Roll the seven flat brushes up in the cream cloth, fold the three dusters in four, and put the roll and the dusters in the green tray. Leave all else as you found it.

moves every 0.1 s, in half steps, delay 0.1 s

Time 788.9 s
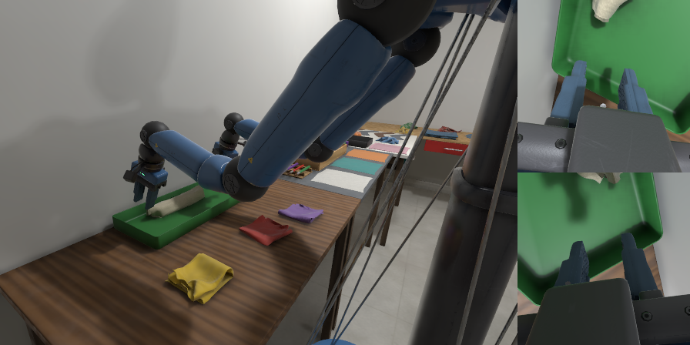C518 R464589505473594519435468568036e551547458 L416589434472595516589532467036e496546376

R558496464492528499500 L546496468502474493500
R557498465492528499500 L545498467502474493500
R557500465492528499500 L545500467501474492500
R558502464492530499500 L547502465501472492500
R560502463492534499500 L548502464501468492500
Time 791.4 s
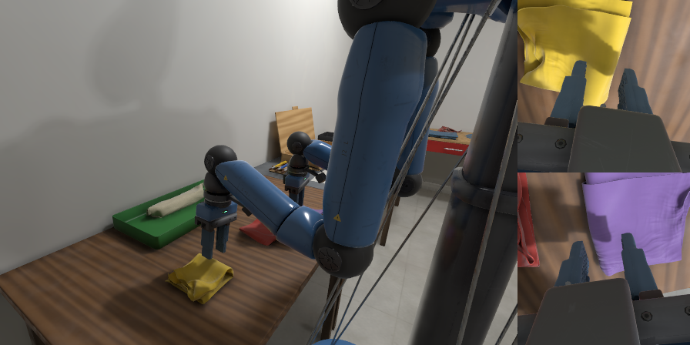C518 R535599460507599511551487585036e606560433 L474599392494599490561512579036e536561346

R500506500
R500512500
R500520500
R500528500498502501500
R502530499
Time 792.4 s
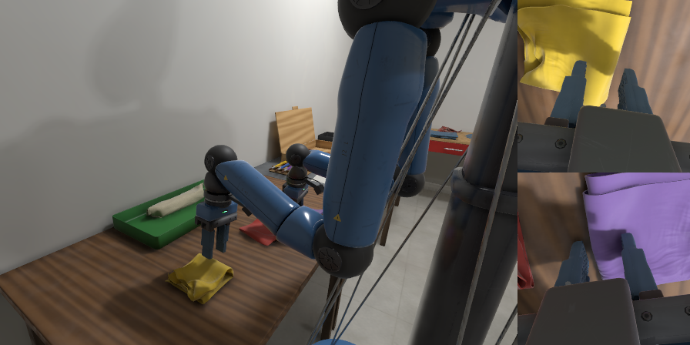C518 R535609460507599510552488584036e607560433 L474599392494599490561512578036e536561346

hold
R500502500
R501506502
R501508502
R501510502
hold
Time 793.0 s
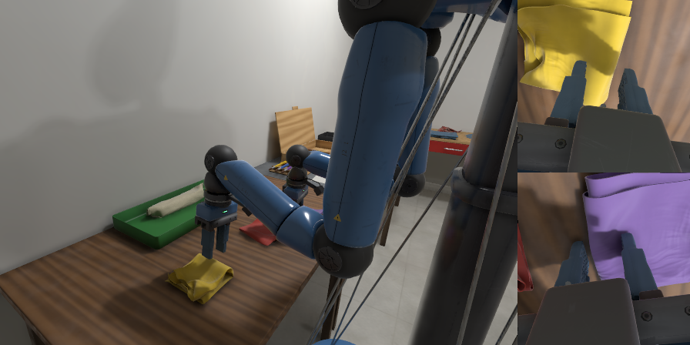C518 R535610460506599510552488584036e607560432 L474599391494599490561512578036e536561346

R501508502
R501508502502500499493
R502506503
R505506506502500499486
R506506508
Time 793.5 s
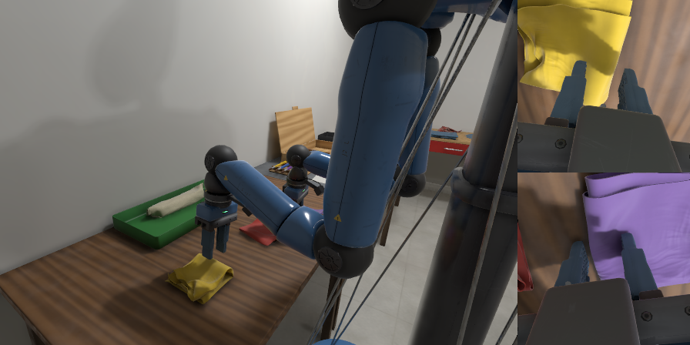C518 R535610460506599509552489584036e608560432 L474599391494599490561512578036e536561346

R507504510503500498477
R507504510
R505504506500500500493
R505504506
R505504506500500500495
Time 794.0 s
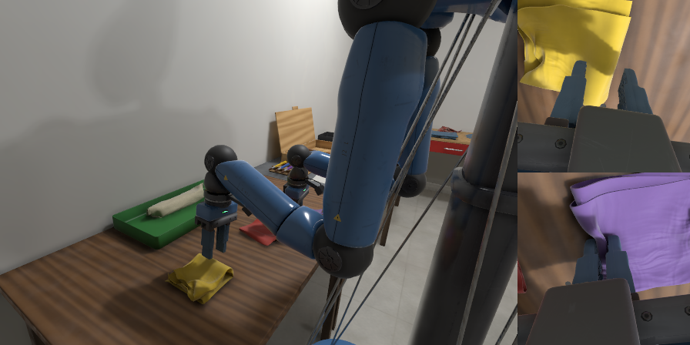C518 R536610462506599510552488584010e608560432 L474599392494599490561512578036e536561346

R505504506502500499495
R505504506502500499495
R504504502499500498495
R503506500
hold
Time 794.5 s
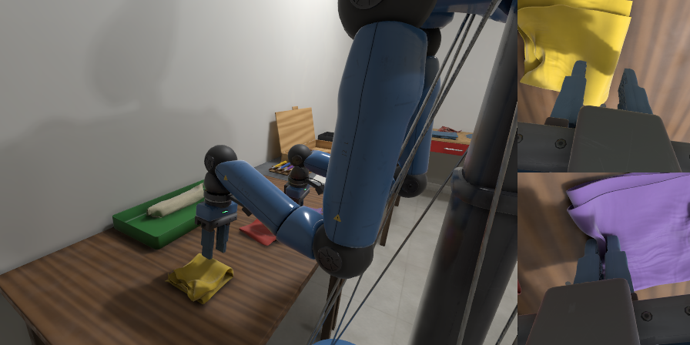C518 R537610463507599510552488584009e608560432 L474599392494599490561512578036e536561346

hold
R501498502
R503496500500498500500
R502492503500498503500
R502484506501500504500
R502476509501502504500
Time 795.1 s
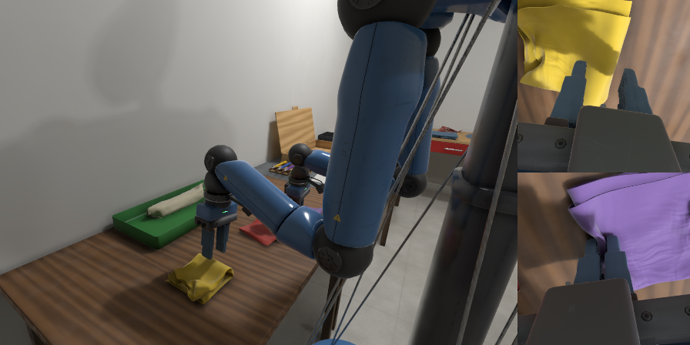C518 R537609464506599510552488585009e609560431 L474599392494599490561512578036e536561346

R501470512501502504500
R500466513501500504500
R499464516501500504500
R496464515500502507500
R495464514500502507500
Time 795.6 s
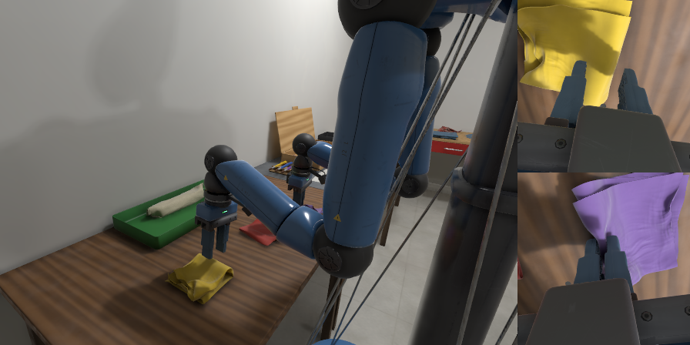C518 R537601467502599511553490584009e608560430 L474599392494599490561512578036e536561346

R491464514503502508500
R485464516506500511500
R480462517508500514500
R476462521508500514500
R471462522508500514500
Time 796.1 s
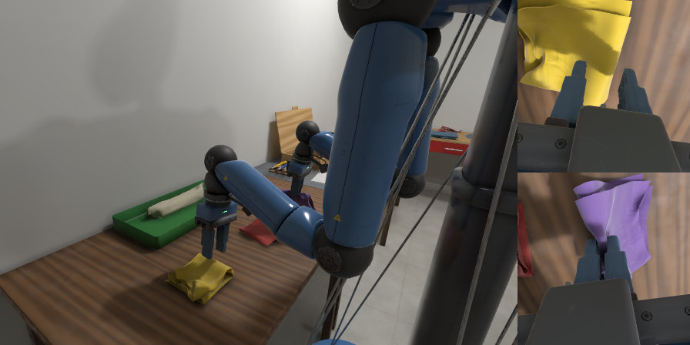C518 R534591471492599514555492583009e606560431 L474599392494599490561512578036e536561346

R467462522507500512500
R458462527506500511500
R447462532504500509500
R439464535505500506500
R437466537505500506500
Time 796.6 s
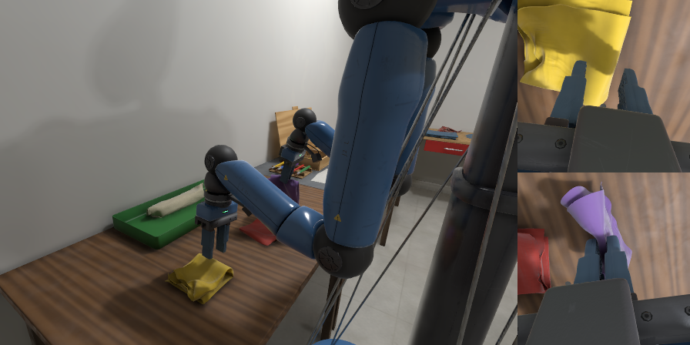C518 R521579480481596521555493583009e593561437 L474599392494599490561512578036e536561346

R447472529505500506500
R463480520505500506500
R481490512
hold
hold
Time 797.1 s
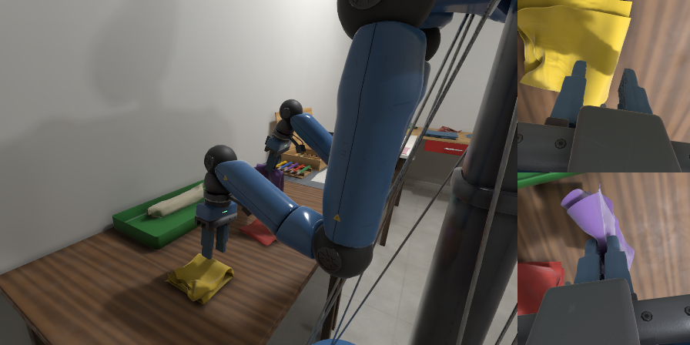C518 R511574486477594524555493583009e585561441 L474599392494599490561512578036e536561346

hold
hold
hold
hold
hold
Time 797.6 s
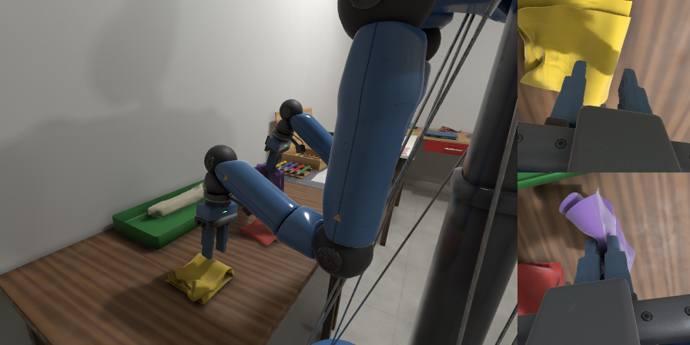C518 R511574486476594524556493583009e585561441 L474599392494599490561512578036e536561346

hold
hold
hold
hold
hold
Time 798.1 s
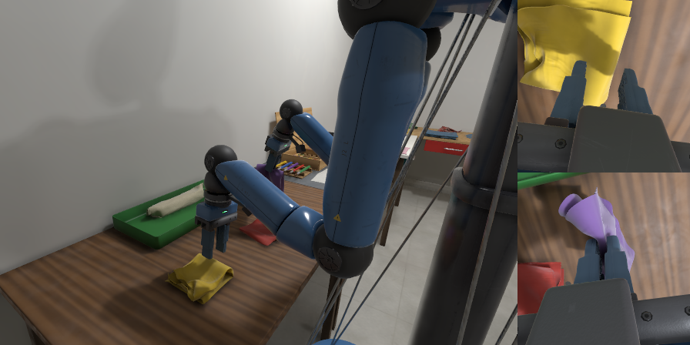C518 R511574486476594524556493583009e585561441 L474599392494599490561512578036e536561346

hold
hold
hold
hold
hold
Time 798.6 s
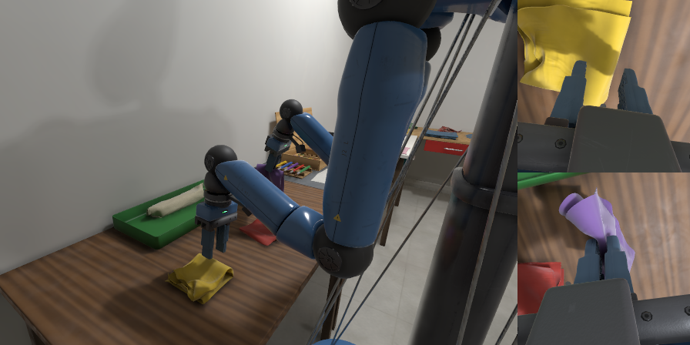C518 R511574486476594524556493583009e585561441 L474599392494599490561512578036e536561346

hold
hold
hold
hold
hold
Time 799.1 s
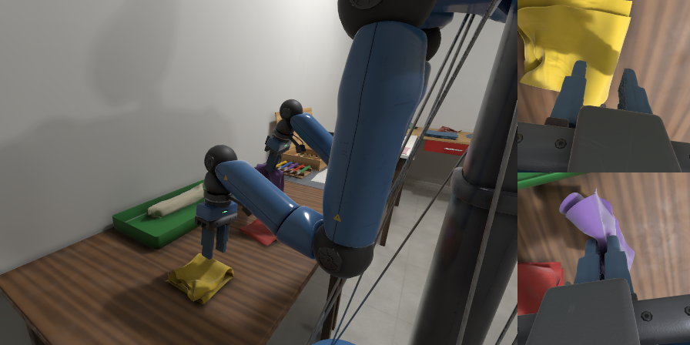C518 R511574486476594524556493583009e585561441 L474599392494599490561512578036e536561346

hold
hold
hold
hold
R494498509499500498500
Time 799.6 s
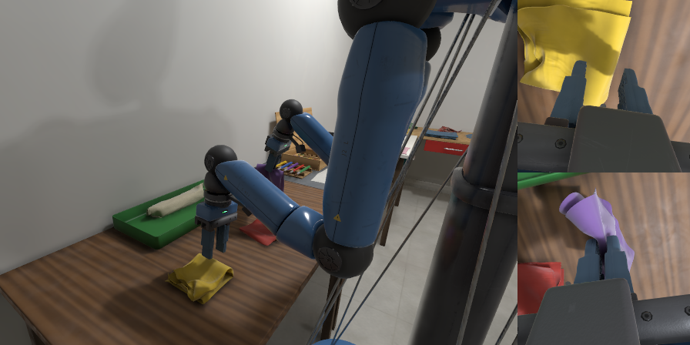C518 R511574486476594524556493583009e585561441 L474599392494599490561512578036e536561346

R487496522
R476494538499502496500
R465494551501502494500
R458494561501502494500
R456494565501500494500
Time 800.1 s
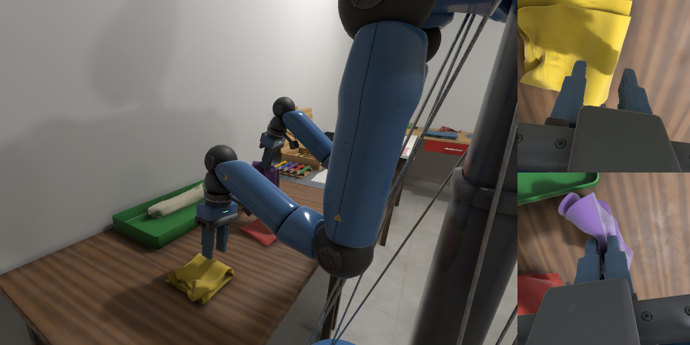C518 R506573494479595523556492582009e577559446 L474599392494599490561512578036e536561346

R458494564501500494500
R459496558500502493500
R461500554500502490500
R461504551502502486500
R463510550502502486500
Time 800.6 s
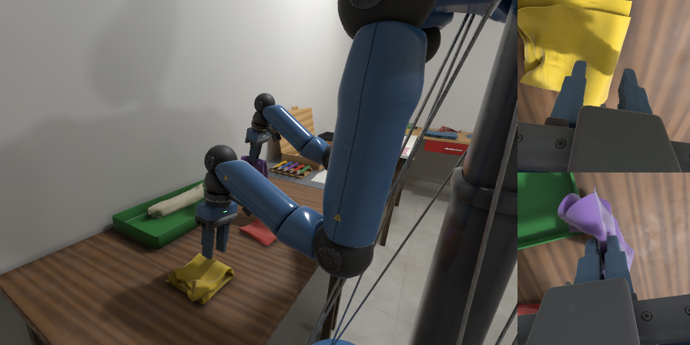C518 R494573512488597523556487582009e559550460 L474599392494599490561512578036e536561346

R465514546501502484500
R470516540501502484500
R474518529501500484500
R481520514504500485500
R484520502505502486500
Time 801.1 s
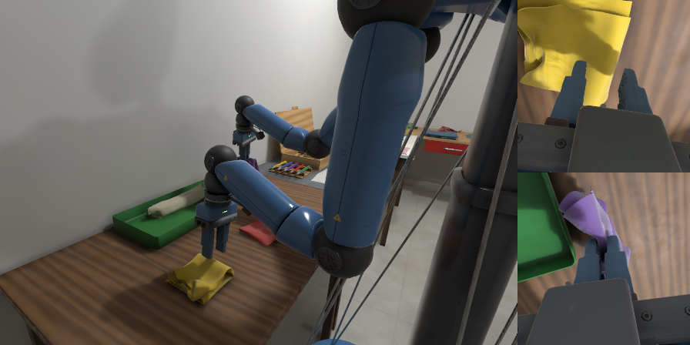C518 R485577523504597524554478581009e547541467 L474599392494599490561512578036e536561346

R486520491505502486500
R484520485506500488500
R482522476506500488500
R479520468506500491500
R476520461504500492500
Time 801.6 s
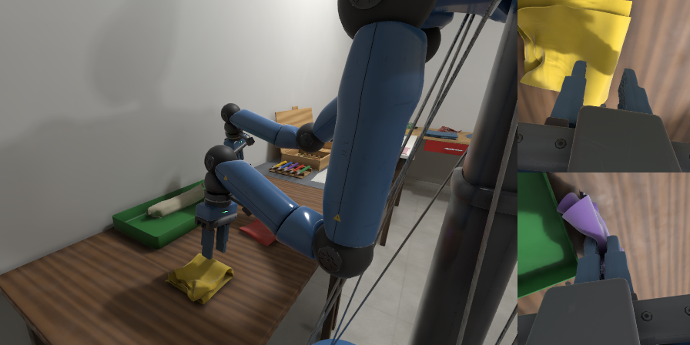C518 R480583519516594529552467579009e540537464 L474599392494599490561512578036e536561346

R474520455505500494500
R472522456506500495500
R475526459
R476526461504500499500
R476526461504500499500
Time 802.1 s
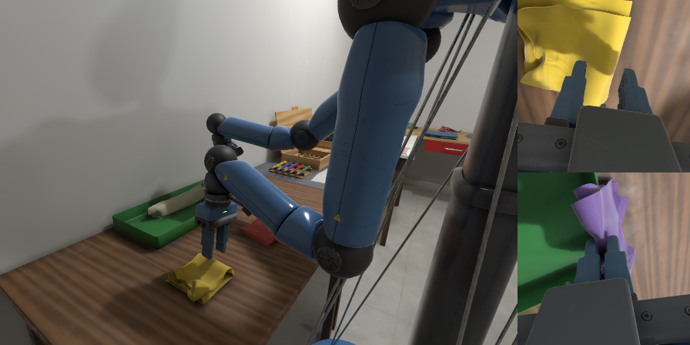C518 R474589509521592533550461578009e536535460 L474599392494599490561512578036e536561346

R477526462504500499500
R478526464
R479524466503500500500
R482522469504500502500
R484522472504500502500
